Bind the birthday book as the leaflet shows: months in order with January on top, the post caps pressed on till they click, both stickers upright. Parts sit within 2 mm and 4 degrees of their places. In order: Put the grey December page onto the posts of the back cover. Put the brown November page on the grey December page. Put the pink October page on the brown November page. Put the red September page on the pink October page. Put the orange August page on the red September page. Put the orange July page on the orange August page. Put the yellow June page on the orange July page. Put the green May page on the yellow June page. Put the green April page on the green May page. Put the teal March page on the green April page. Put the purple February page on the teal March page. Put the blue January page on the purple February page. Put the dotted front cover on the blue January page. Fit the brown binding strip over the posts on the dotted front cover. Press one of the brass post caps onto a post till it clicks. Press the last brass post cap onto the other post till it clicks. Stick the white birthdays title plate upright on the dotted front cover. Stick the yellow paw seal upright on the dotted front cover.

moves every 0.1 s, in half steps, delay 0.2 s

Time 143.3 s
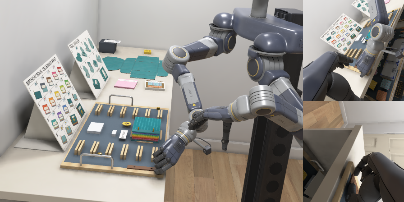C520 R518687595429570508488500401011t516529607i518564607m506545565r490542557l478541552e534609681 L558639568482597518570526433096t515512623i521394624m504394625r487393622l472396602e640634573

Rt500490501i498511500m500499507r500499504
R502502502t501493500i499507500m500500506r500500504l500500503
Rt501495500m500500504r500500502
Rt501501499i500499500m500500503r500499504l501498504
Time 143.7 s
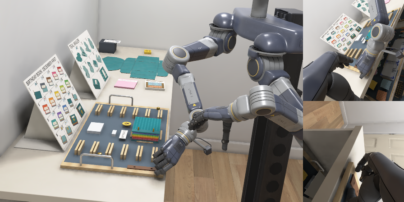C520 R518687595430570508488500401026t515519607i516576607m506543571r490541562l478541555e534609680 L558639568482597518570526433096t515512623i521394624m504394625r487393622l472396602e640634573

R504498504t502507499i501493499m500500499r500499501l501498501
R504488504t502513497i502488497m500500497r500500498l501499499
R504474502t502515496i502486495
R500470500500500492500t501510498i501491498m500500497r500500497l501501497
